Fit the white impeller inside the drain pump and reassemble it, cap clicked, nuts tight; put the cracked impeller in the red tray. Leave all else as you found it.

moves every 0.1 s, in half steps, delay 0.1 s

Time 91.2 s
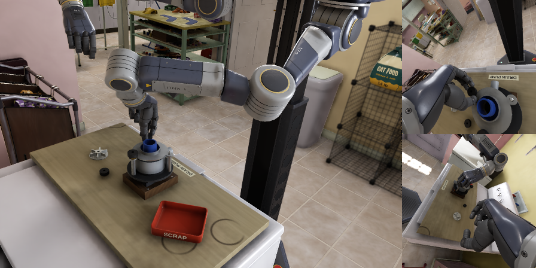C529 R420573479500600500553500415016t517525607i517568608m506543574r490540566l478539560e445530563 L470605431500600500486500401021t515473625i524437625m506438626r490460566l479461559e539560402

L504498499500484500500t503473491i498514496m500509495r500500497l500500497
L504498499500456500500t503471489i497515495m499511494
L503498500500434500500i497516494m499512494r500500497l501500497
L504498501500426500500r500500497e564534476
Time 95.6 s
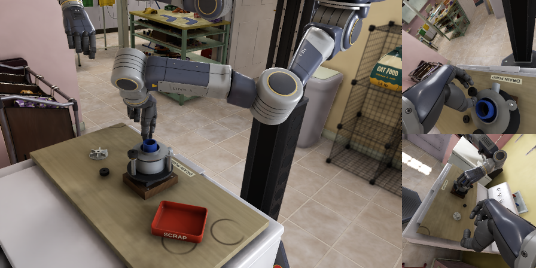C529 R420573479500600500553500415016t517525607i517568608m506543574r490540566l478539560e445530563 L470605430500600501477500403029t515475625i524432625m507431625r490459565l479461559e533556406

L504500499500588500500
L504498499499544501500
L506500497497512500500
hold
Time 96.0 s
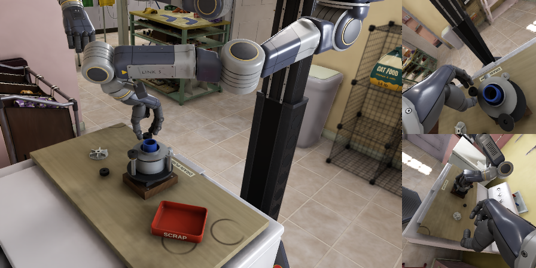C529 R420573480500600500553500415016t517525607i517568608m506543574r490540566l478539560e445530563 L470605431500600501433501426029t515475625i524432625m507431625r490459566l479461559e524551415

R506498497
Lt500494500i500504500m500505500
L503498503500496500500
L504498501500476500500t500494500i499504500m500505500e517504480
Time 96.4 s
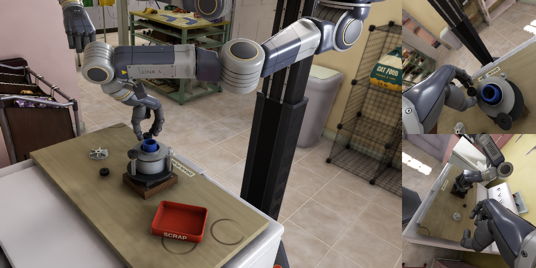C529 R420573479500600500553500415016t517525607i517568608m506543574r490540566l478539560e445530563 L470605430500600500433501426023t515472625i524434625m507434625r490459566l479461559e524551415

L506500500499434501500t500499500i499504500m500505500
L507500499499402501500t500496499i499500500m500501500e580546425
L506500497501392501500t501491497i500502499m500502498r500500499l500499499
L504500499501390501500t502487497i500503499m499504498r500500497l500500497e597556444
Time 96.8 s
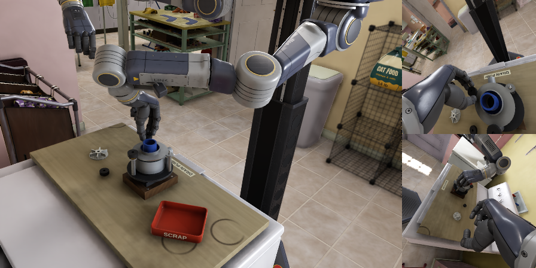C529 R420573479500600500553500415016t517525607i517568608m506543574r490540566l478539560e445530563 L470605430500600499481499402019t514470625i523436625m507437626r490459566l479461559e540560401

L504500501500390500500t503489497i499504499l501500497
L504500501500392500500r500500497l501499497
L503500503501394501500i499505499m500505498r500500497l501499498
L503500503501396501500l500500498e558560512
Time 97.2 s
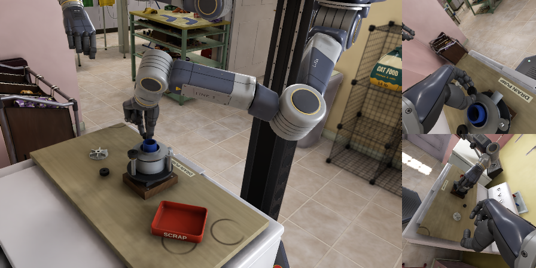C529 R420573479500600500553500415016t517525607i517568608m506543574r490540566l478539560e445530563 L470605430500600499560499420018t515469624i523435625m506437625r490459562l479460555e559571394

L503500503500396500500t501490497r500500497l500500498e537568534
L501500501500396500500
L503500500499396501500r500499497l500499498
L503500500497396500500
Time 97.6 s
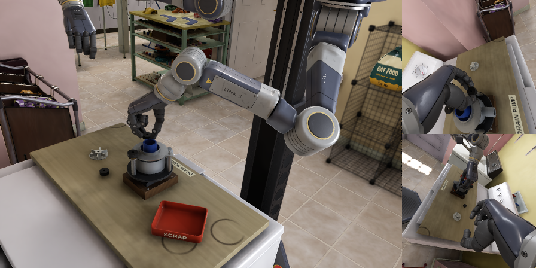C529 R420573479500600500553500415016t517525607i517568608m506543574r490540566l478539560e445530563 L470605430500600501599500486018t514469624i524436625m506437625r490459559l479460553e564582401

L500500500499394499500
L500500500499390499500r499499499l500499499e429502540
L501500499499388499500e418484537
L501500499499400499500
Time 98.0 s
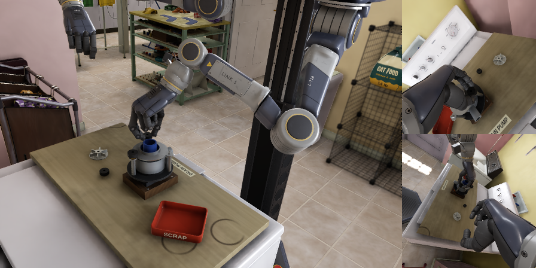C529 R421573479500600500553500415016t517525607i517568608m506543574r490540566l478539560e445530563 L470605431500600501578500562018t514469624i524437625m506437625r490458557l478459551e551583409

L501498499496440499500
hold
hold
hold
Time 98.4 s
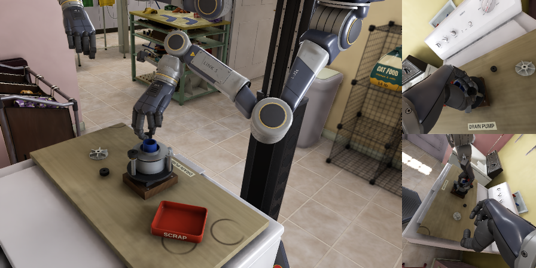C529 R420573479500600500553500415016t517525607i517568608m506543574r490540566l478539560e445530563 L470605431500600500550500586018t513470624i523437625m506437625r490458557l478458551e546582414

L503500497499502499500t502492498i500502499m500503499r500499499
L503500497500510500500t500498500i500501500m500501500r500500499
L503498497501548499500t499501500i500499500m500499500r500501500e535500470
L501496499500588497500t499502500i500498500m500497500
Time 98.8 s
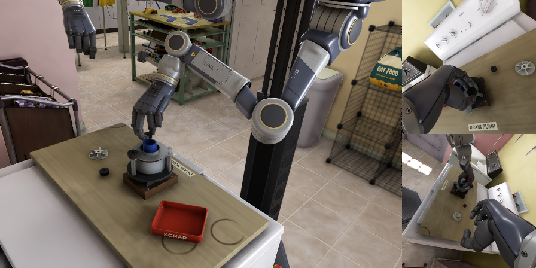C529 R420573479500600500553500415016t517525607i517568608m506543574r490540566l478539560e445530563 L470605430500600500558500582019t514471625i524436625m506437625r490458556l478458551e549582411

L504496499500606500500t500503500i500496500m500496500e573500449
L506496500501610501500r500499500
L506496500501608501500t500502499m500498500r500499501l500500501
L503496500500606500500r500500503
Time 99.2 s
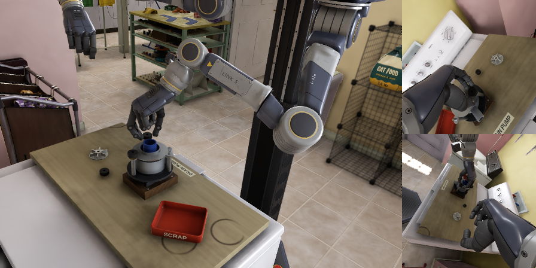C529 R421573479500600500553500415016t517525607i517568608m506543574r490540566l478539560e445530563 L470604430501600500599499517026t514474625i524433625m506433625r490458557l478458551e563581401

L501496501501604501500t501501500m500499500r500501503l501502505
L501496501501600501500t501500500r500502506l500501503
L501498499501600501500i500499500r500501505l501502504
L503498500501604501500r500500504l501502503
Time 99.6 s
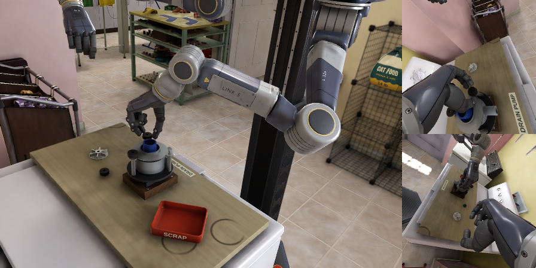C529 R420573479500600500553500415016t517525607i517568608m506543574r490540566l478539560e445530563 L470604430501600499582499443028t514475624i524432625m506432625r490460562l478460555e561574396

L503500500501606501500r500500502l501501503e428450505
L503502500500608500500r500500502
L501502501500608500500
L503500503501610501500l500500501
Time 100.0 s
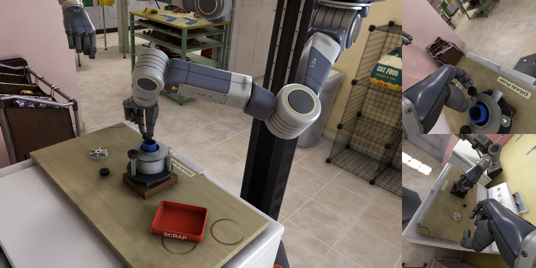C529 R420573479500600500553500415016t517525607i517568608m506543574r490540566l478539560e445530563 L470605430500600499515499401028t515475624i524432625m506432625r490460565l479461559e543563400

L504500501501610501500
L504502499500608500500
L504500499500578500500
L506498500499534501500
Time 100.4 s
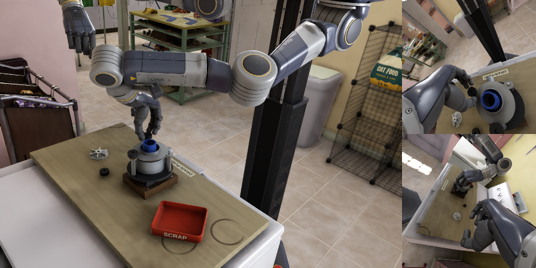C529 R420573479500600500553500415016t517525607i517568608m506543574r490540566l478539560e445530563 L470605431500600501439501421028t515475624i524431625m506432625r490460566l479461559e525552414

L506500497497508500500
hold
hold
hold
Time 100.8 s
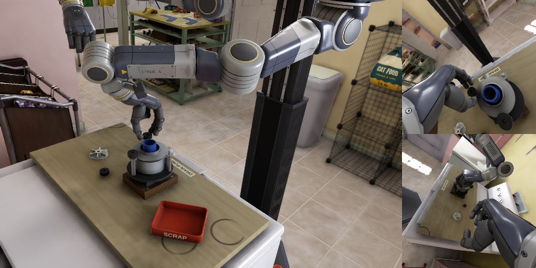C529 R421573479500600500553500415016t517525607i517568608m506543574r490540566l478539560e445530563 L470605430500600501433501426028t515475624i524431625m506432625r490460566l479461559e524552415

L504500501500498500500t500496500i500505500m500505500
L504500501500490500500
L506500500499452501500t500496500i500505500m500505500e537518457
L504500499499412501500t500497500i500505500m500504500
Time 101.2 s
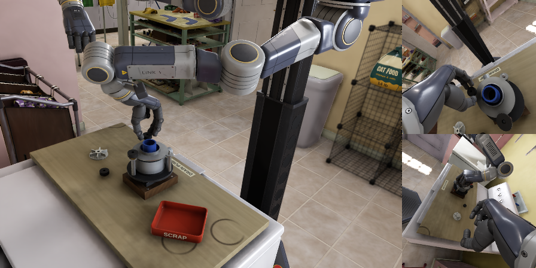C529 R420573480500600500553500415016t517525607i517568608m506543574r490540566l478539560e445530563 L470605430500600500439500421021t515472624i524436625m506436625r490460566l479461559e528554411

L506500497501394501500t501498500i500501500m500501500
L506500497501390501500t502494499i499502499m500503499r500500498l500499499e597562442
L504500499500388500500t502491497i499504498m500504497r500500497l501500497
L503500500500388500500t502492498r500500497l501499497e593552468
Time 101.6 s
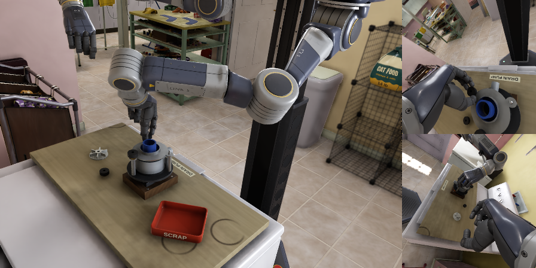C529 R421573479500600500553500415016t517525607i517568608m506543574r490540566l478539560e445530563 L470605430500600499514499401019t514470624i524436625m506436626r490460565l479461559e548566398

L503498500501392501500m500505498r500500497
L504498501501394501500m500504499r500500497l501500498
L504498501501396501500r500500497l500500498e548552517
L503498500500396500500r500500497l500500498
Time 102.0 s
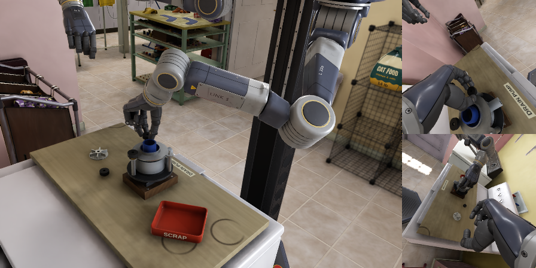C529 R420573479500600500553500415016t517525607i517568608m506543574r490540566l478539560e445530563 L470605430500600500582500442018t515470624i524436625m506437625r490460561l479461555e563577397

L503500500500396500500
L501500501499396501500r500499497l500499498
L501500501500394500500
L503500500500392500500
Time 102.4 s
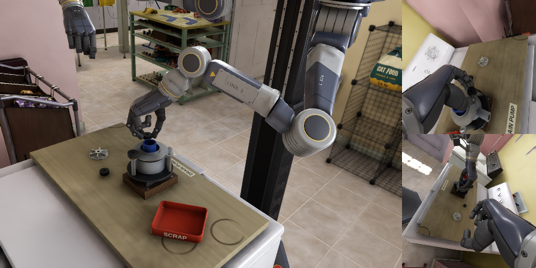C529 R420573479500600500553500415016t517525607i517568608m506543574r490540566l478539560e445530563 L470605430500600500598500518018t515470624i524437625m506437625r490459558l479460553e561584404

L503500500499390499500r500499499l500499499e422492538
L500500500499392499500
L501498499499424499500
L503498500499466499500r499499499
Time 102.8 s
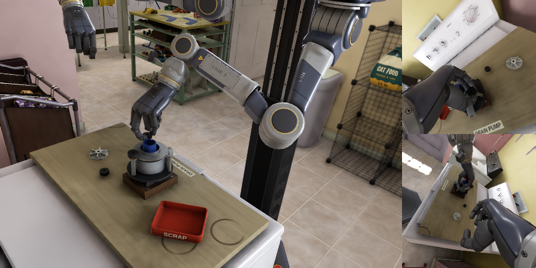C529 R420573479500600500553500415016t517525607i517568608m506543574r490540566l478539560e445530563 L470605430500600500557500582018t515471624i524437625m506438625r490458557l478459551e547583413

hold
hold
L504500499499502499500i499503499m500503499
L503500500500512500500t500497499i500501500m500501500e506494489
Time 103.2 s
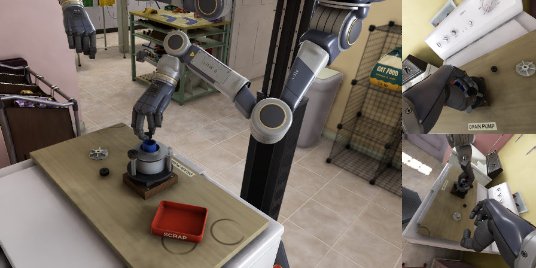C529 R421573479500600500553500415016t517525607i517568608m506543574r490540566l478539560e445530563 L470605430500600500550500586018t515471624i524437625m506438625r490458556l478458551e545582414

L501498499500550500500t499500500i500499500m500499500
L503496500500588500500t500502500i500498500m500498500
L504496499500606500500t500503500i500497500m500497500e573500449
L504496499500610500500m500497500
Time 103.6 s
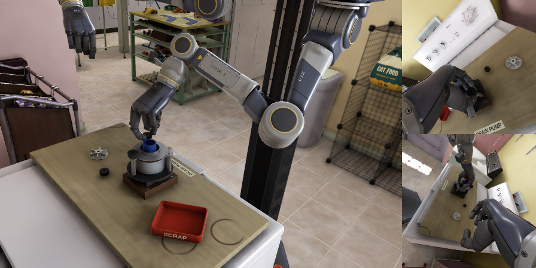C529 R420573479500600500553500415016t517525607i517568608m506543574r490540566l478539560e445530563 L470605430501600499584500555022t515473624i524436625m506436625r490458556l478458551e557582405

L504496501501608501500
L503494503501604501500i500498500m500498500r500502503l500501503
L503494500501602501500m500498500r500502506
L501496499503600500500r500502506l501503504
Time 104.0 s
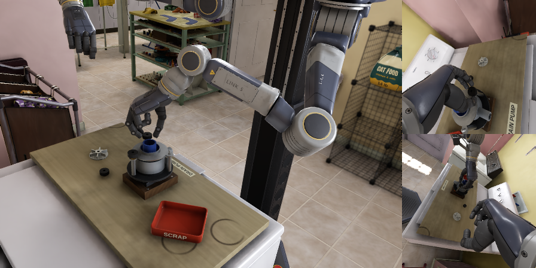C529 R420573479500600500553500415016t517525607i517568608m506543574r490540566l478539560e445530563 L470604430500600499597499477027t515475624i524433625m506433625r490459558l478459553e564578398

L501498499503600500500r500500502l501502503
L503498500501604501500r500500502l501501503
L503500500501606501500r500500502
L501500501501608501500l501500502e412444517
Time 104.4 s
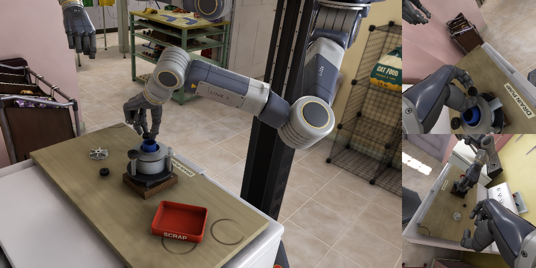C529 R420573479500600500553500415016t517525607i517568608m506543574r490540566l478539560e445530563 L470604430500600499553499415028t515475624i524432625m506432625r490460563l479461557e553570397

L501500501500608500500r500500502
L503502500500608500500r500500502l500500501
L504502501501610501500l500500501
L504502501501610501500
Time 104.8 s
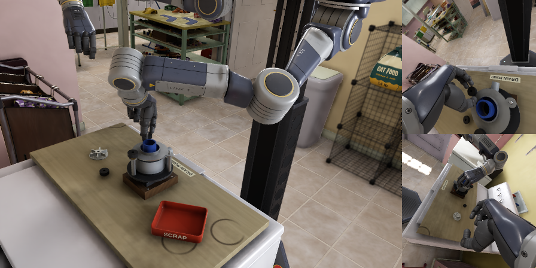C529 R420573479500600500553500415016t517525607i517568608m506543574r490540566l478539560e445530563 L470605430500600500474500404028t515475624i524432625m506432625r490460565l479462559e532557407

L503500500499580501500
L504498499497534500500
hold
L508500497500500500500
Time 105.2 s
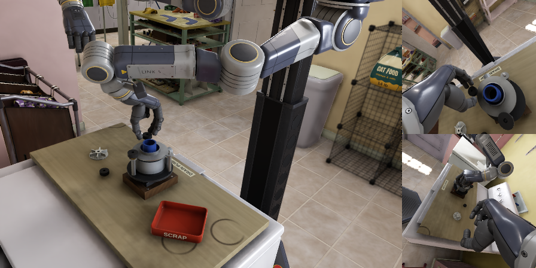C529 R420573480500600500553500415016t517525607i517568608m506543574r490540566l478539560e445530563 L470605430500600501433500426028t515475624i524432625m506432625r490460566l479462559e524552415

hold
L503500500
hold
L503500503t500495500i500504500m500504500
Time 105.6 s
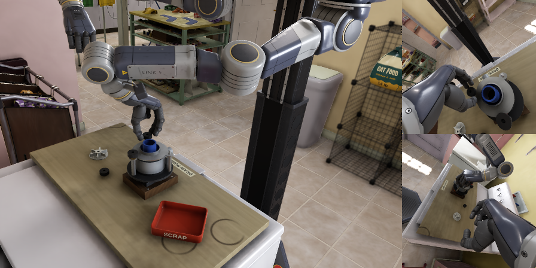C529 R420573479500600500553500415016t517525607i517568608m506543574r490540566l478539560e445530563 L470605430500600501433501426028t515475624i524432625m506432625r490460566l479462559e524552415

L504500501499498501500
L506500500500486500500i500504500m500505500e508498489
L507500499500448500500t500496500i500499500m500505500
L504500499499410501500t501498500i499500500m501500500
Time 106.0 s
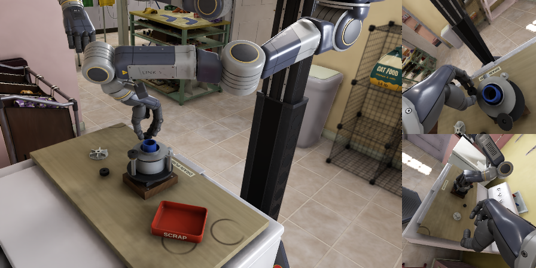C529 R420573479500600500553500415016t517525607i517568608m506543574r490540566l478539560e445530563 L470605430500600500441500420020t514471624i524436625m506436625r490460566l479462559e528553411

L504500499500392500500t502493498i499503499m500501499r500499498l500499499
L506498500501390501500t502491497i499505499m500503498r500500497l501500497e596560443
L506498500501390501500m500504498r500500497l501499497
L504498501501390501500t502491498i500505499m500505498r500500497
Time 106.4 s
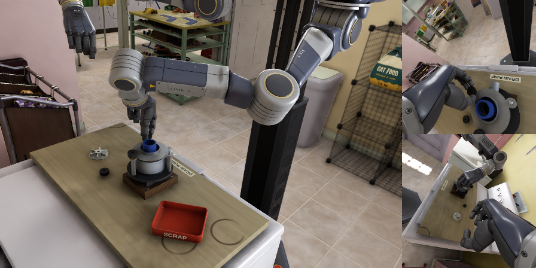C529 R420573479500600500553500415016t517525607i517568608m506543574r490540566l478539560e445530563 L470605430500600499516499401019t514469624i524435625m506436625r490460563l479461557e549567398

L503498503500392500500t502492498r500500497l501499498e582544483
L503498503500394500500r500500497l500500498
L503498503501396501500t502491498l500500498e547554518
L503498503500396503500i499504499r500499497l500500498
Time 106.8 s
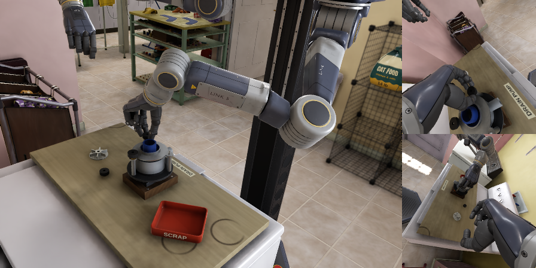C529 R420573479500600500553500415016t517525607i517568608m506543574r490540566l478539560e445530563 L470605430501600499577499436018t514470624i524436625m506437625r490460560l479460555e561573396

L503498503499396501500
L501498501499396501500r500499498l500499498
L501500501500394500500
L501500501500390500500
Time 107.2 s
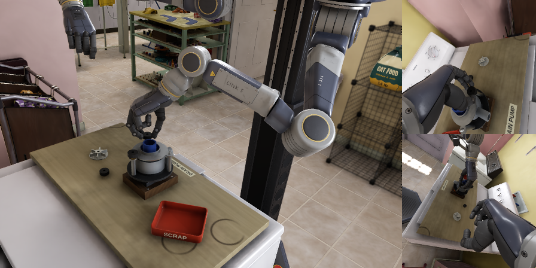C529 R420573479500600500553500415016t517525607i517568608m506543574r490540566l478539560e445530563 L470605430500600500598500519018t514470624i524436625m506437625r490459557l478460552e561584405

L501498501497390500500r500499499l500499499e422490539
L501498501497392500500
L501498501497426500500e439484533
hold
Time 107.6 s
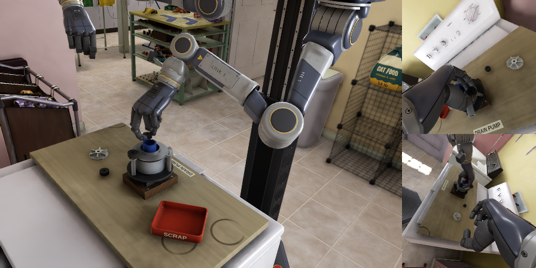C529 R420573479500600500553500415016t517525607i517568608m506543574r490540566l478539560e445530563 L470605431500600500556500583018t514470624i524436625m506437625r490458556l478458551e546582413

L501498499499494499500
hold
hold
L501498499500502500500t503492498m500503499r499499499
